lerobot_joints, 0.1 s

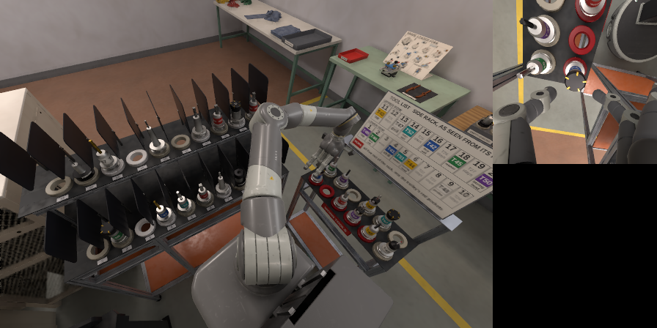R joints 39 80 -69 77 -80 -86 4, 234 -633 1029, 0 0 -100, 1 100 0, 63, tips 0 -44 176, 30 125 157, 0 42 179, -30 122 159. Torso joints 979. Base. Head -40 52. Camera -3 108 1842, 47 -40 -79, -64 -77 0
{"j1.pos": 38.7, "j2.pos": 80.2, "j3.pos": -68.9, "j4.pos": 77.1, "j5.pos": -79.8, "j6.pos": -85.7, "j7.pos": 4.0, "grip.pos": 41, "thumb_x.pos": 0.0, "thumb_y.pos": -44.0, "thumb_z.pos": 176.2, "index_x.pos": 30.3, "index_y.pos": 124.6, "index_z.pos": 157.1, "middle_x.pos": 0.0, "middle_y.pos": 41.8, "middle_z.pos": 178.5, "ring_x.pos": -30.3, "ring_y.pos": 122.4, "ring_z.pos": 159.1, "t1.pos": 979.4, "forward.pos": 0.0, "left.pos": 0.0, "turn_left.pos": 0.0, "pan.pos": -40.1, "tilt.pos": 52.0}

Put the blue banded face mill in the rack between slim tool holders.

{"j1.pos": 39.4, "j2.pos": 83.3, "j3.pos": -67.2, "j4.pos": 75.9, "j5.pos": -78.7, "j6.pos": -82.8, "j7.pos": 2.7, "grip.pos": 41, "thumb_x.pos": 0.0, "thumb_y.pos": -43.9, "thumb_z.pos": 176.2, "index_x.pos": 30.3, "index_y.pos": 124.9, "index_z.pos": 156.9, "middle_x.pos": 0.0, "middle_y.pos": 41.5, "middle_z.pos": 178.6, "ring_x.pos": -30.3, "ring_y.pos": 125.4, "ring_z.pos": 156.2, "t1.pos": 979.4, "forward.pos": 0.2, "left.pos": 0.0, "turn_left.pos": 0.0, "pan.pos": -40.1, "tilt.pos": 52.0}
